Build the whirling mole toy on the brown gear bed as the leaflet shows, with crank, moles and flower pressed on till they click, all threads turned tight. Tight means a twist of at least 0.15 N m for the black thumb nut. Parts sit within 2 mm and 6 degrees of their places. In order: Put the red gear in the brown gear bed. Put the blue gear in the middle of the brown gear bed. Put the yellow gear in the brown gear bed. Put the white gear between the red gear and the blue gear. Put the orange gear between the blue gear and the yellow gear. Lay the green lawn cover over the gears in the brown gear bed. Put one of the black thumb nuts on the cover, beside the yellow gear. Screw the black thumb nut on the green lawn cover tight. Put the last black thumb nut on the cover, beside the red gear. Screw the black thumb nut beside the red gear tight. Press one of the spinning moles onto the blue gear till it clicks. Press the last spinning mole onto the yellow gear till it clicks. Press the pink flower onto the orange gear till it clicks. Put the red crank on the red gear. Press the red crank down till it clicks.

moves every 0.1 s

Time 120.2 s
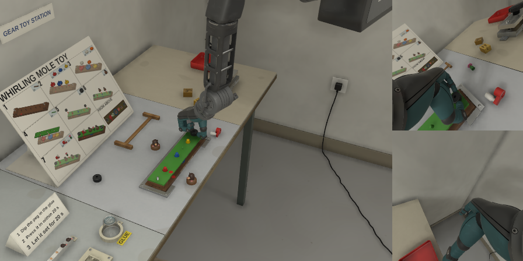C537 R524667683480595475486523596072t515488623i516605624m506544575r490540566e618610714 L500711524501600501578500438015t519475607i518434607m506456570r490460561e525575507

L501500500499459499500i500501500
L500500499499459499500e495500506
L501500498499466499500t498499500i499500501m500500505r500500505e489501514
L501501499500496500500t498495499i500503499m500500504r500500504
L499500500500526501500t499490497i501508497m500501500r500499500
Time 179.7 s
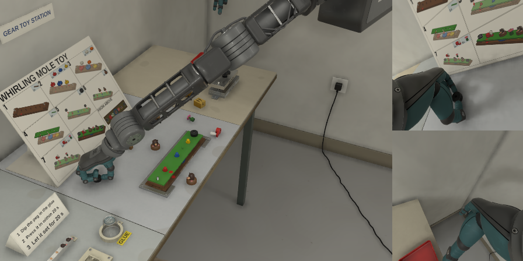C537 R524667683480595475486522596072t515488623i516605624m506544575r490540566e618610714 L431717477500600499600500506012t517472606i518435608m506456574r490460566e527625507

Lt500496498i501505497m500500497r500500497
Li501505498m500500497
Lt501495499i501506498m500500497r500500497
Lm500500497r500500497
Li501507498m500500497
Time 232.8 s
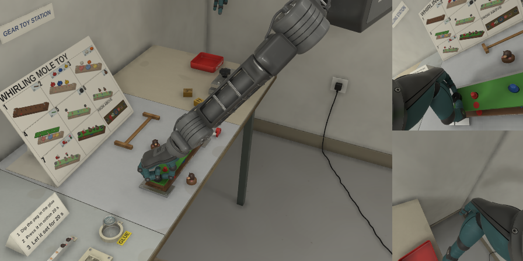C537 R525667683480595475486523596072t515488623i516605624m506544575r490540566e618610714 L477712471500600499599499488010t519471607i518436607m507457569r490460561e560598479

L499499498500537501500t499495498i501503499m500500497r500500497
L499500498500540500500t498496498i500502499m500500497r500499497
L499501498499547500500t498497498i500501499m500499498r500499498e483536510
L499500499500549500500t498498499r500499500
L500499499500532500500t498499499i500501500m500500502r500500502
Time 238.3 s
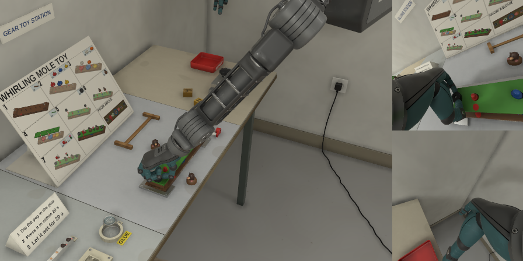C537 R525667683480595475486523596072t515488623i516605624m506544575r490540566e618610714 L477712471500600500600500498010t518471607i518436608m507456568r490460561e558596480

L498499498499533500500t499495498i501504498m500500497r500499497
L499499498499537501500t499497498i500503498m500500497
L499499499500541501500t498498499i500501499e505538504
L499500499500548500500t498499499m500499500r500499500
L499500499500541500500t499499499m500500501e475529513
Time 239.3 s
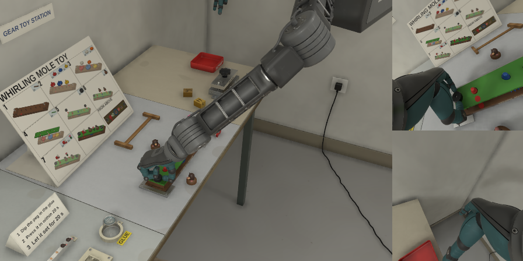C537 R524667683480595475486522596072t515488623i516605624m506544575r490540566e618610714 L477712471500600500598500479016t519475607i517432608m507456566r490459558e565606478

L500500501500468500500t499501500i500499500m500500502r500500503
L500501500501472500500m500500506r500501505
L500501500501474500500m500500506r500501506
L501501500500474500500t499499499m500500506r500501505
L501501500499471500500t500496499i501503499e471482516
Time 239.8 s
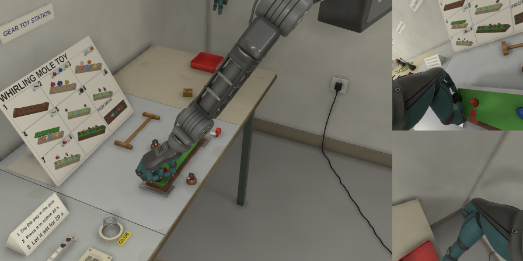C537 R524667683480595475486522596072t515488623i516605624m506544575r490540566e618610714 L476711471499600500595501530016t517475606i517431608m507457573r490460565e550590484

L501501499499468499500t500498500i500501500r500500502
L502501499500466499500t500496499i500504499m499500500r500499500
L502501499500482499500t501490496i502510496m500500497r500499498
L501500499500508500500t502480491i504518491r500500497
L499499498500526500500t502480491i503518490m500500497r500500497
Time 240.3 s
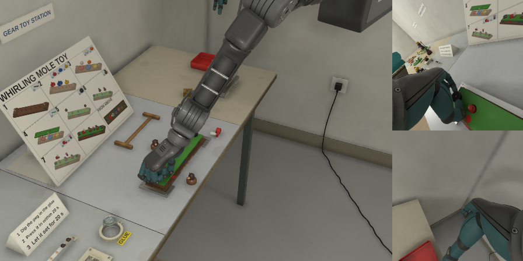C537 R524667683480595475486522596072t515488623i516605624m506544575r490540566e618610714 L477711471500600499586501551010t519471606i521435607m506457571r490460564e543586488

L498498499500532500500t500484493i501514492m500500497r500500497
L498498501500530500500t500484493i496514493m500500497r500500497
L498499500500527501500t501487494i493510495m500500497r500500497
L499498496499525501500t504490495i499508496m500500497r500499497
L499498495499525500500t503493496i501505497m500500497r500499497
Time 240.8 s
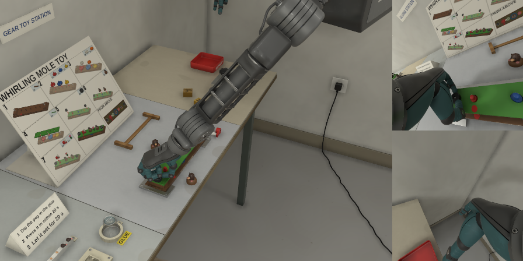C537 R525667683480595475486523596072t515488623i516605624m506544575r490540566e618610714 L477712472500600499600500502009t519471607i518436608m506457566r490459559e557594481

L498499496499528500500t501495497i501503498m500500497r500499497e531537491
L499499496500533501500t498497498i500502499r500499498e527542495
L499499497500535501500t496498498i500500499m500499499e515540501
L499500498500540500500t496499499m500499501r500500501
L499501499499548500500t497500500i500500499m500500503r500501503
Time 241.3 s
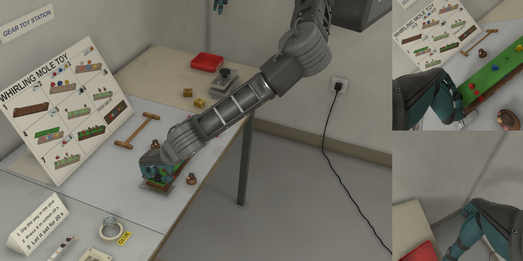C537 R525667683480595475486522596072t515488623i516605624m506544575r490540566e618610714 L477712471500600499581499442010t519470606i517434607m506456565r490458557e565613479

L499500500500533500500t499500500i500501500m500500501r500500501e479523511
L499499501501492500500t501500500m500500499r500500499
L501500501501462500500t502502499i500499500m500500498r500499498
L501499501501456500500t501504500i499496500
L499499500500460500500
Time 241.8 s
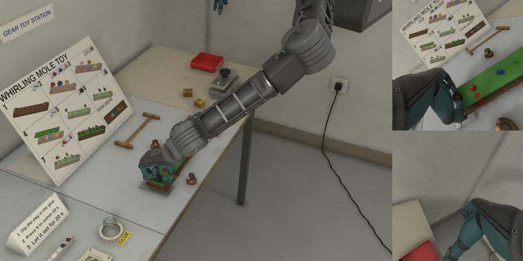C537 R525667683480595475486523596072t515488623i516605624m506544575r490540566e618610714 L477712471501600500595499467015t520474606i517432607m506456564r490458557e566611479

L499499500500465500500i500498500m500500501r500501501
L500500501500471500500t498501500m500501505r500501505
L501501501501476500500r500501505
L501501501501478500500t498500500m500500506r500501505
L501501500500478500500m500500505r500501504
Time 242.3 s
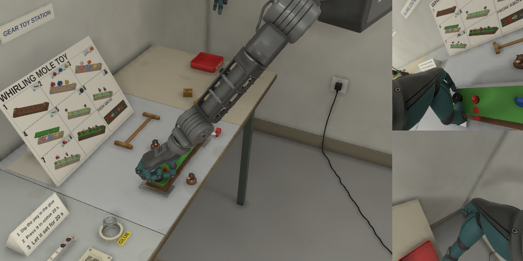C537 R524667683480595475486522596072t515488623i516605624m506544575r490540566e618610714 L476711471500600500599500516017t518476606i517431607m506457570r490459562e555593482

L501502500500477500500t499499500m500499505r500501504e470481516
L501502500500473500500t500495499i501505499m500500502r500500502e477486514
L502501499500470499500t500499500i500501500m500500501r500500502
L502500499500468499500t500493498i501506498m500500499r500500499
L501500500499476499500t499501500i499499501m500500501r500500501
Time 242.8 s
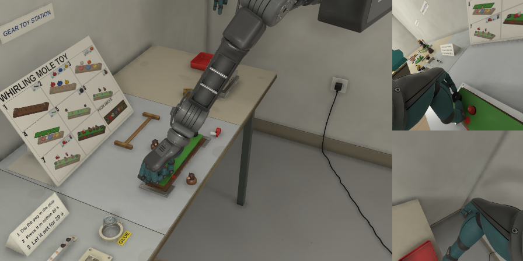C537 R524667683480595475486522596072t515488623i516605624m506544575r490540566e618610714 L476711471500600500578501562011t517472606i518435606m506457573r490460565e542586489

L501500500499488499500
Li499497502m500500501
hold
Li500499500
L500500500i500500499
Lt500499500i500502499
Lt501496501i501505500
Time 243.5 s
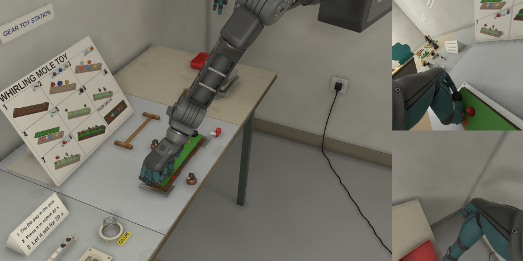C537 R524667683480595475486522596072t515488623i516605624m506544575r490540566e618610714 L476711471500600499575501566014t517474606i517433608m506457574r490460566e541586490

hold
Lt501496500i500502500
L501500500t501496498i501505498m500500499r500500499
Lt502486493i503515492m500500497r500500497
Lt503477487i505523485
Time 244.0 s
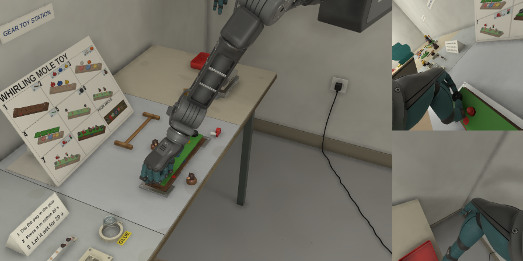C537 R524667683480595475486522596072t515488623i516605624m506544575r490540566e618610714 L477711471500600499575501566009t518470606i519436608m506457573r490460564e541586490

L499500500500502500500t503475485i505525483m500500497r500500497
L499500500500506500500t503474484i505526482m500500497r500500497
L500499500500508500500m500500497
L500500500500508500500m500500497r500500497
L499500500500508500500t502474484m500500497r500499497
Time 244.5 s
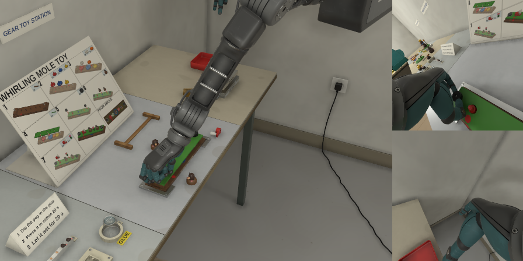C537 R524667683480595475486523596072t515488623i516605624m506544575r490540566e618610714 L477711471500600499582500558009t520469607i517435608m506457568r490460560e542586489

L499500500500508500500
L499500500501509500500t500475485m500500497r500499497
L499500500500509501500
L499500501500508501500
L499500501500506500500t499477486i506525483m500499498r500499499
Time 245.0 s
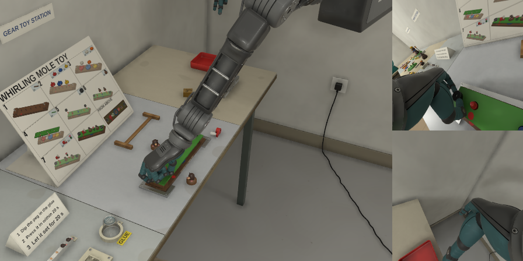C537 R525667683480595475486523596072t515488623i516605624m506544575r490540566e618610714 L477711470500600499589500545008t521469607i517435609m506457565r490458557e544586488

L499500501500505500500
L499500501500505500500r500499499
L499500501500505500500m500499499
L499500501500506500500t498478487i506524484
L499500501500506501500
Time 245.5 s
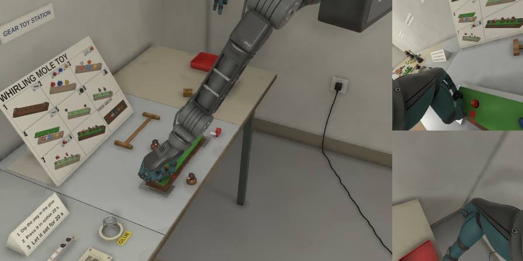C537 R524667683480595475486523596072t515488623i516605624m506544575r490540566e618610714 L477711470501600499593500537009t521470607i517436609m506455563r490457556e546587487

L499500501500505501500
L499500501500505500500
L498500501500505500500t497479488i505523485
L498500501500506500500
L499500501500506501500
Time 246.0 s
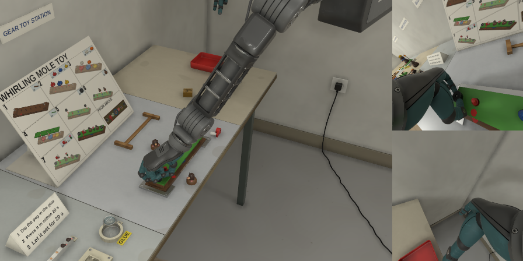C537 R525667683480595475486523596072t515488623i516605624m506544575r490540566e618610714 L477711470501600499596500529010t521470607i517436609m506455563r490457556e548588485

L499500501500505501500t496479488
L499500501500505500500i505522485
L499500501500506500500
L499500501500506500500
L499500501500505500500
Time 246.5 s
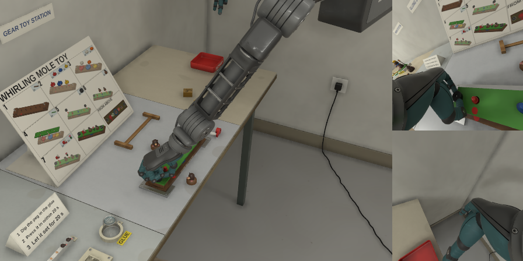C537 R525667683480595475486523596072t515488623i516605624m506544575r490540566e618610714 L477712471501600500598500521010t521470607i517436608m506455563r490457556e551590483

L500500501500499500500
hold
Lt496480488
hold
hold
L499500500500506500500
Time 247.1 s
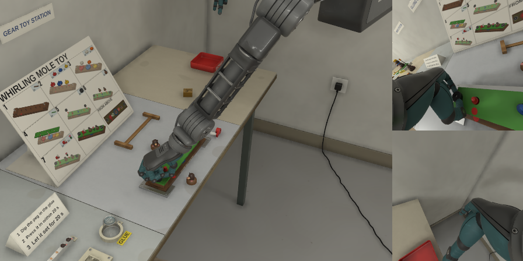C537 R524667683480595475486522596072t515488623i516605624m506544575r490540566e618610714 L477711471500600500597500523010t520470607i517436608m506455563r490457556e551590484

L499500500500510500500
L499500500500508500500
hold
hold
hold
Lt498485492i504517490
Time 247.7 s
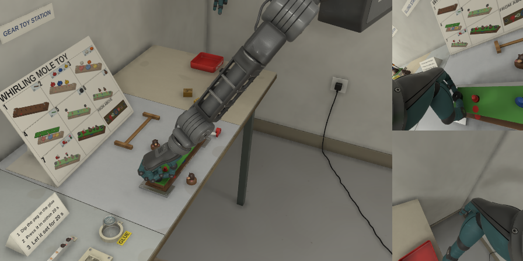C537 R524667683480595475486522596072t515488623i516605624m506544575r490540566e618610714 L477712471501600500599499515010t520470607i517436608m506455563r490457556e554592482

Lt498495497i501506497
Lt500501500i498499500
L500499500t501503500i493496500
Lt501506501i497495500
Lt499507500i498493499m500501505r500502504
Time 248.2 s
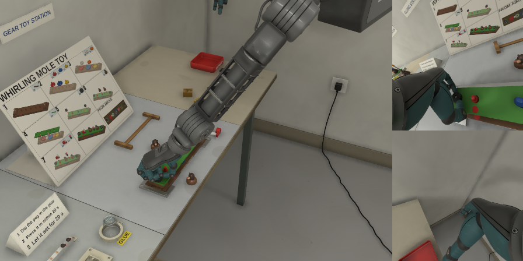C537 R524667683480595475486522596072t515488623i516605624m506544575r490540566e618610714 L477711471501600500599499514015t520474607i517433608m506455563r490457556e554592482

Lt498504499i499496499m500502507r500503506
Lt498501499m500501508r500502508
Lm500500506
L500500500t499499500m500500505r500500504
L500499501
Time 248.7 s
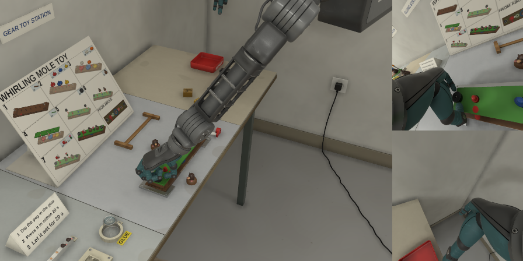C537 R524667683480595475486522596072t515488623i516605624m506544575r490540566e618610714 L477711471501600500599499514019t517477606i517429608m506456572r490460564e554592482

L499492503r500500502
L498485504
L497484504500501500500
L497488503
L499493502
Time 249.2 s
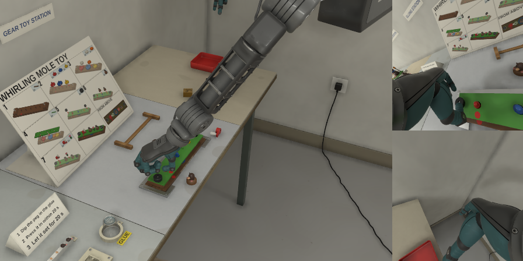C537 R524667683480595475486522596072t515488623i516605624m506544575r490540566e618610714 L476705472500600500599500513019t517477606i517429608m506457574r490460566e553586483

hold
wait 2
Lt500501501i500499502
Lt501505508i499493510
Lt502518516i498480516
Lt499529516i499473514
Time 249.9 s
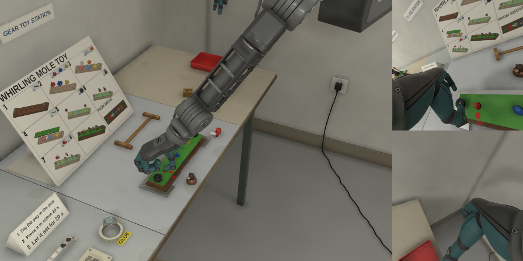C537 R524667683480595475486522596072t515488623i516605624m506544575r490540566e618610714 L476705472500600500599500513030t518483615i515420619m506457574r490460566e554586483

Lt500528508i500478506
Lt497518501i501487500
Lt498508498i500494498
hold
hold
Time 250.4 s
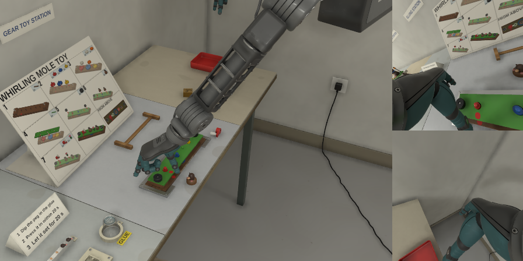C537 R524667683480595475486522596072t515488623i516605624m506544575r490540566e618610714 L476705472500600500599500513070t516512623i515397625m506457574r490460566e554586483

L500495500t499487501i500510501
L500491501501500500500t500483501i500511500
L500490503t500485501i500510500
L499491506502500501500t500488500i500509499
L498493510504499501500t500486500i500512500
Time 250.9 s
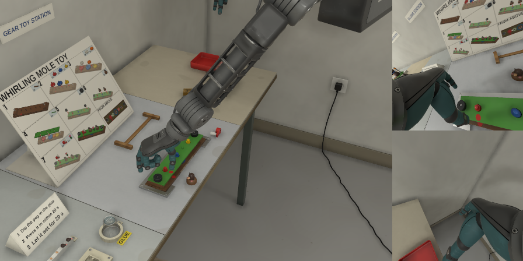C537 R524667683480595475486522596072t515488623i516605624m506544575r490540566e618610714 L475701474500600501599500513046t515494624i515411625m506457574r490460566e555583483

L498494514507499501500t500487500i500512500
L498496519510499502500t500489500i500513500
L497498523512498503500t500491500i500512500
L497500525514498503500t500492500i500505500
L497500526515498503500t500498500i500505500
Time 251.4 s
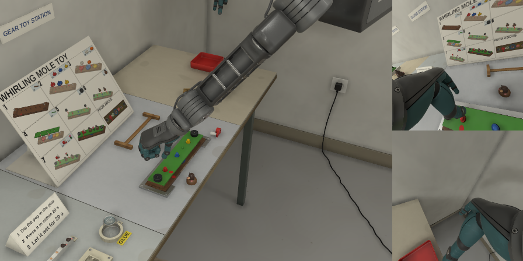C537 R524667683480595475486522596072t515488623i516605624m506544575r490540566e618610714 L474699485496598520599501516019t515477625i515429625m506457574r490460566e560587480

L497499526516498503500t500497500i500503500
L497500527516497503500t501490498i502512498m500500499r500500499
L497500527516497503500t500498500i500502500m500500501r500499500
L497500527516498503500t501486496i502514496m500500499r500500499
L497500526515498504500t499504501i498496501m500500501r500500501
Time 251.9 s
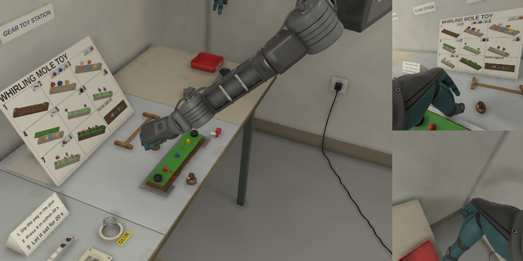C537 R524667683480595475486522596072t515488623i516605624m506544575r490540566e618610714 L472699500489588547598501521008t516470624i516437624m506457574r490459566e568599477

L497501525515498504500i499495501
L498502523513498503500
L498502520511498502500
L498504516509498502500
L498506512507499501500
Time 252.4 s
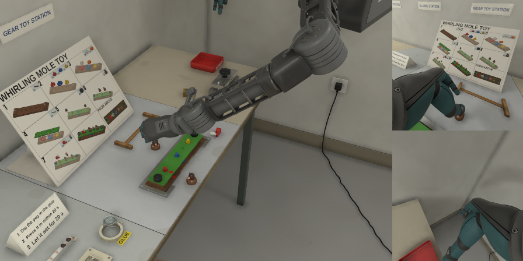C537 R524667683480595475486522596072t515488623i516605624m506544575r490540566e618610714 L471700513483575564597501525015t515474625i515432625m506457575r490460567e573612477

L499508508504499501500
L499508505502499501500e503515503
L500510502501500500500e502514503
L500510501e500512503
L500506500e499505501
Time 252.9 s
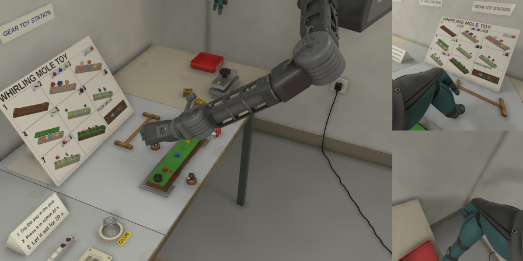C537 R524667683480595475486522596072t515488623i516605624m506544575r490540566e618610714 L470705516482571568597500525015t515474625i515432625m506457575r490460567e574619479

L500502500
hold
hold
L501505499501499500500
L502510497501498500500
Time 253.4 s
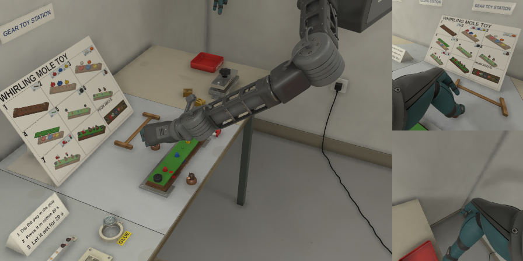C537 R524667683480595475486522596072t515488623i516605624m506544575r490540566e618610714 L470706515482571568597500526015t515474625i515432625m506457575r490460567e574620479

L503512497
L502512498500499500500
L501510498e508519506
L500509498e512523508
L501507499500499500500e509516506
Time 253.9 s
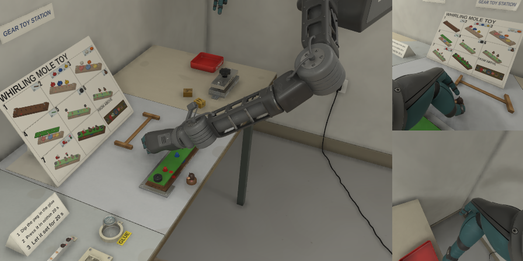C537 R524667683480595475486522596072t515488623i516605624m506544575r490540566e618610714 L471712514481571568596500527015t515474625i515432625m506457575r490460567e578628482

Le503506502
hold
Lt501493500i500505500
hold
Li500505500
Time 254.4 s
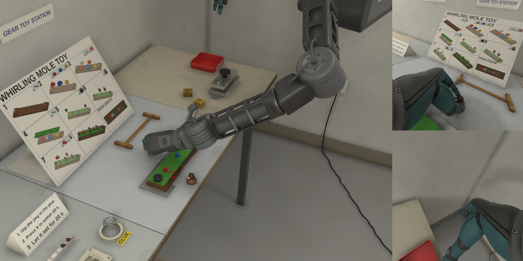C537 R524667683480595475486522596072t515488623i516605624m506544575r490540566e618610714 L472713514480571568596500528009t515470625i515436626m506457575r490460567e578630482

Lt499495500i500505500
Lt500498499i500502499
Lt500494498i501506498m500500498r500500498
Lt501494498i501506498m500500497r500500497
Lt501493498i501507498
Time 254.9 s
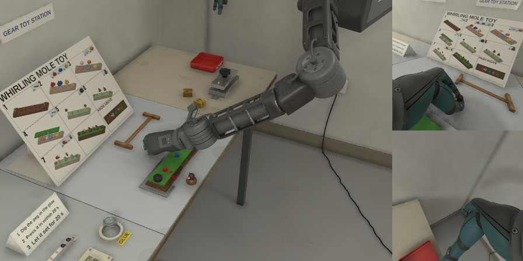C537 R524667683480595475486522596072t515488623i516605624m506544575r490540566e618610714 L472713514480571568596500528006t515468624i515438625m506456573r490460565e578630482

Lm500500497r500500497
Lm500500497r500500497
Lm500500497
L500499500t501493498m500500497r500500497
L500495500i501507498m500500497
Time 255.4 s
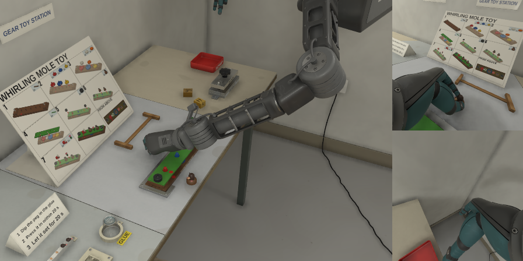C537 R524667683480595475486522596072t515488623i516605624m506544575r490540566e618610714 L472712514480571568596500528005t515467624i515438625m507456568r490460560e578630482

L501490500m500500497r500499497
L503488498t500492498m500500497
L505489496i501508498
L508491492m500499498r500499499
L512491488500499500500t501492498r500499499
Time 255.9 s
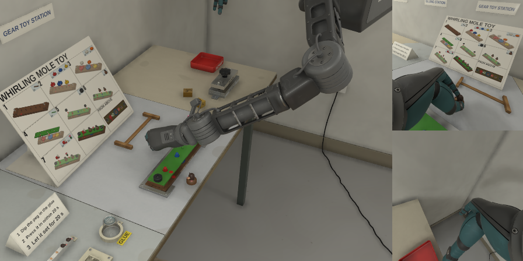C537 R524667683480595475486522596072t515488623i516605624m506544575r490540566e618610714 L474707512480571568596500528005t515467624i515438625m507456564r490458557e581625480

L518490483
L522489479500498501500m500500499r500499499e522485495
L524489476500498501500t501491498i501509498e523485496
L524490477500498500500
L520492481
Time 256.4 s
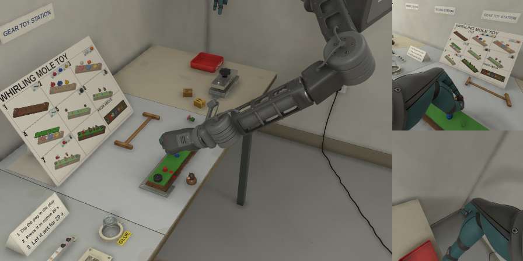C537 R524667683480595475486523596072t515488623i516605624m506544575r490540566e618610714 L486701501477571567595501532005t515467624i515438626m507455563r490457556e592618478

L515496485500499500500e514493500
L509500491e507497500
L505503495e504502501
L502503498e502503501
Le499500500
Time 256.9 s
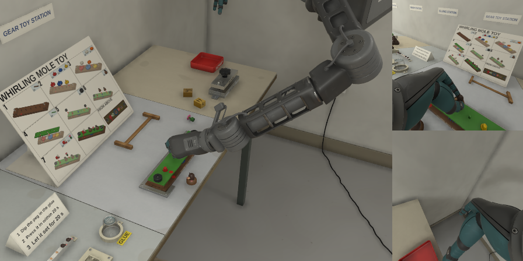C537 R524667683480595475486522596072t515488623i516605624m506544575r490540566e618610714 L489701497477571567595501532005t515467624i515438626m507455563r490457556e596617478

hold
hold
hold
L501501500
L501502500
L502503500500500501500
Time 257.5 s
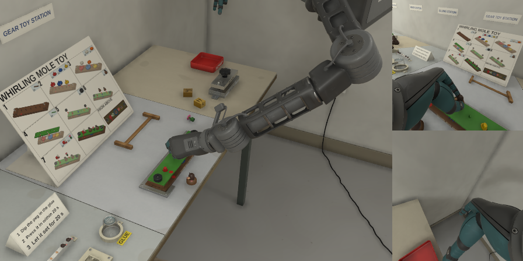C537 R524667683480595475486522596072t515488623i516605624m506544575r490540566e618610714 L489702497477571566595501532005t515467624i515438626m507455563r490457556e596617478

L502503500
L502504500
L500504500
L499504499
L500504500
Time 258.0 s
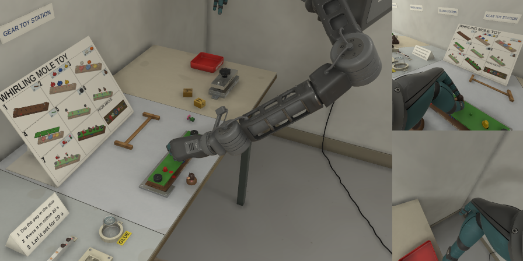C537 R524667683480595475486522596072t515488623i516605624m506544575r490540566e618610714 L490704497476571567595501532005t515467625i515438626m507455563r490457556e596619479

L500504500
L500504500
hold
L500501500
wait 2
L500502500t501489497i502511496r500500499
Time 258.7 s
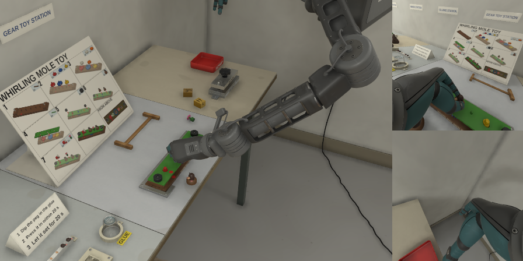C537 R524667683480595475486522596072t515488623i516605624m506544575r490540566e618610714 L490705497476571567595501532005t516467625i515438626m507455563r490457556e596620479

L500504500
L501505501i502511496
L502506501
L503508501
L503510502
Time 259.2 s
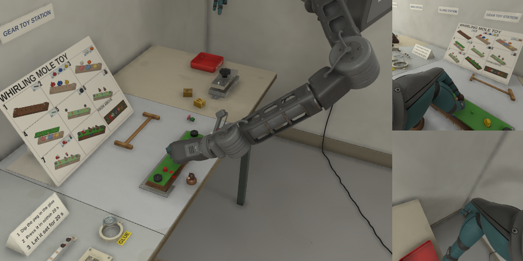C537 R524667683480595475486523596072t515488623i516605624m506544575r490540566e618610714 L490706497476570567595502532005t518467625i516439625m507455563r490457555e596621480

L504511503
L504512503t496488496
L505513504t496489496
L505514504
L506516504
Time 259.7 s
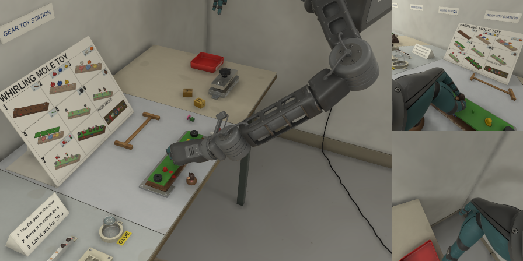C537 R524667682480595475486523596072t515488623i516605624m506544575r490540566e618610714 L490707497475570567595503532006t521468624i517440624m507455563r490457555e597623480

L507518505
L502501503500500499500
Lt494492498i499505499r500500501
Lt496492498i500507498m500500502r500501502
Lt499491498i501508498
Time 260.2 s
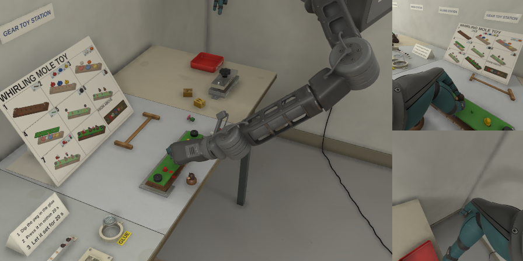C537 R524667683480595475486523596072t515488623i516605624m506544575r490540566e618610714 L490707497475570567595502532006t518468624i516439625m507456564r490458557e596622480

Lt499489498i501509498m500500501
Lt499488497i501510497
L501503502499500499500t499491498i501508498
L501501502t500498499i501502499
L500498501t500502500i500499500
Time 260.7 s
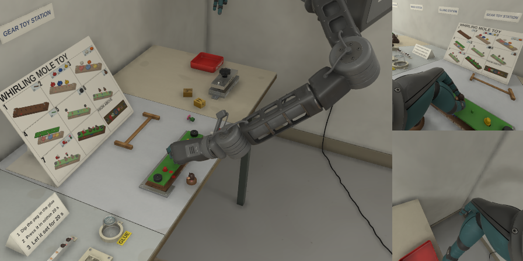C537 R524667683480595475486522596072t515488623i516605624m506544575r490540566e618610714 L490706497476570567595502532006t518468624i516438625m507456564r490458557e596621479

Lt500504500i500497500
L500497501t500504500i500496500
L500491501500501500500i500497500
L500484500498503500500t499503500m500501504r500501503
L500484500494507501500t498502500i499499500m500500506r500501505
